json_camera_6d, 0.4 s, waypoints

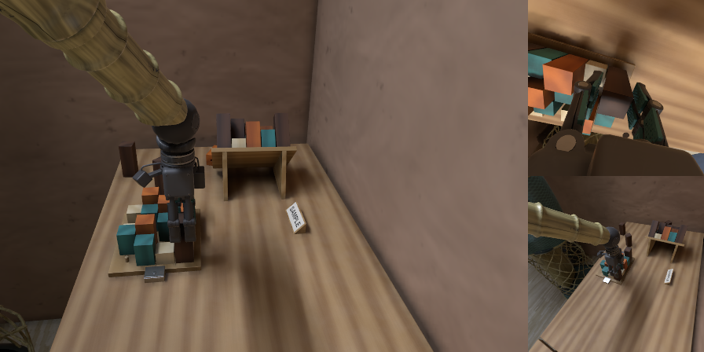R -168 103 855, -3 89 45, 14 45 -88, 50. Base. Camera 591, 3 -88 -47
{"arm": {"position": [-0.168, 0.103, 0.855], "rotation": [0.990, -0.039, 0.134, 0.137, 0.452, -0.882], "gripper": 0.050}, "base": [0.000, 0.000, 0.000]}

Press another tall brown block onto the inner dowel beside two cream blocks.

{"arm": {"position": [-0.175, 0.050, 0.843], "rotation": [0.991, -0.038, 0.130, 0.133, 0.454, -0.881], "gripper": 0.065}, "base": [0.000, 0.000, 0.000]}
